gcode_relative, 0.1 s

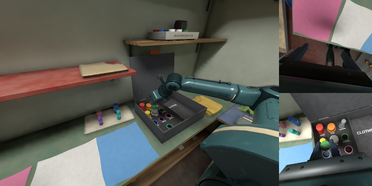R 470 -389 154, 57 -3 -82, -6 -100 0, 28. L 330 269 210, 0 0 -100, 0 -100 0, 110. Base. Head -33 30. Camera 105 -50 497, 73 -47 -50, -55 -84 0

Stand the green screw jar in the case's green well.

T1 G91 G1 X-0.4 Y-18.5 Z-1.7 A0.1 B0.1 C-1.1 S23.0
